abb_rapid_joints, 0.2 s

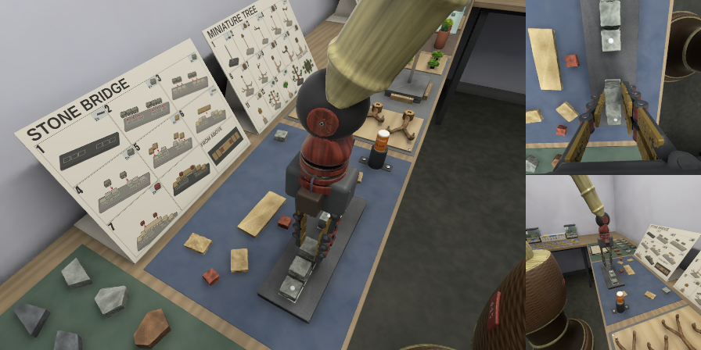R joints -7 12 43 100 0 24 -83, 500 58 70, 1 0 -100, -100 0 -1, 29. Torso joints 265. Base. Camera 397 365 545, 39 -60 -70, -86 -51 -4
MoveAbsJ [-6.9,12.0,43.0,100.1,0.3,24.0,-83.4], vmax, fine, tool0;
g_MoveTo 29.0;
Set_torso [265.1];
Set_base [0.0,0.0,0.0];

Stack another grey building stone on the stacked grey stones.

MoveAbsJ [-7.0,12.3,43.0,99.9,0.2,24.0,-83.2], vmax, fine, tool0;
g_MoveTo 43.2;
Set_base [0.1,-0.1,0.0];
